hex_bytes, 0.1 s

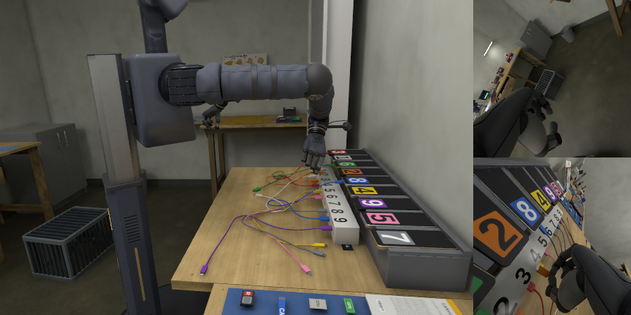R 250 353 980, -20 98 3, -16 0 -99, 0, tips 17 40 107, 19 53 109, 7 45 62, -10 43 56, -22 42 51. L -144 286 1530, -13 98 -15, 74 0 -67, 7, tips 18 -32 107, 18 -62 108, 7 -44 74, -10 -40 66, -21 -39 59. Base. Camera 432, -1 28 96, 100 5 0

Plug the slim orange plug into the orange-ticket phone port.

838800802800800800FFF800800800800800800800800800800800800800800800800800800800800800EF0800800800800800800800800800800800800800800800800800800
